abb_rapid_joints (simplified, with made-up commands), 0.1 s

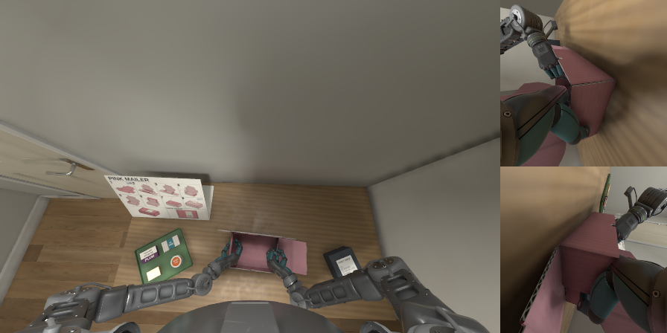R joints 13 33 -121 81 -82 -75 58, 145 -126 38, 88 -13 -45, 15 99 0, 0, tips 17 37 106, 19 50 108, 6 45 63, -10 43 56. L joints -4 44 -87 96 -83 -34 37, 161 92 42, 78 1 -63, 9 99 13, 15, tips 15 -39 122, 20 -71 124, 4 -67 124, -12 -68 122. Torso joints 712. Base. Head 0 69. Camera 216 0 950, 36 0 -93, 0 -100 0
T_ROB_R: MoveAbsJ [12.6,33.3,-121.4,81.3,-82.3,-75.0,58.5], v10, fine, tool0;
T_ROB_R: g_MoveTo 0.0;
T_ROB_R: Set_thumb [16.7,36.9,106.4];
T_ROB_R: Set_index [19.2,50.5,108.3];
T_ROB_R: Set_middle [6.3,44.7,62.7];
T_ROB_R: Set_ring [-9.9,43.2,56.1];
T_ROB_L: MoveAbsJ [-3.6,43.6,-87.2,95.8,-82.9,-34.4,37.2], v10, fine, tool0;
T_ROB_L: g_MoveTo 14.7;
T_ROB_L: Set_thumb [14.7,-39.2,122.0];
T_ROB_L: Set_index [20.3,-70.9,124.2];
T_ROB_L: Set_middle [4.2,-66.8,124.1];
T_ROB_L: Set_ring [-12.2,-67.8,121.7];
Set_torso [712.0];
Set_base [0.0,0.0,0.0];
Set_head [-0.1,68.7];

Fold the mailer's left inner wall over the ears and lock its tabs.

T_ROB_R: MoveAbsJ [11.0,31.3,-121.5,76.8,-84.3,-78.0,58.8], v200, fine, tool0;
T_ROB_R: Set_thumb [20.6,57.6,91.5];
T_ROB_R: Set_index [24.4,31.3,91.7];
T_ROB_R: Set_middle [6.2,44.7,63.6];
T_ROB_L: MoveAbsJ [-3.9,43.5,-87.3,95.8,-82.3,-34.4,36.5], v30, fine, tool0;
T_ROB_L: g_MoveTo 0.0;
T_ROB_L: Set_thumb [19.9,-68.3,106.8];
T_ROB_L: Set_index [20.3,-54.1,119.8];
T_ROB_L: Set_middle [4.4,-56.9,120.5];
T_ROB_L: Set_ring [-12.2,-68.4,121.8];
Set_torso [711.0];
Set_base [0.0,0.2,0.0];
Set_head [0.0,68.7];
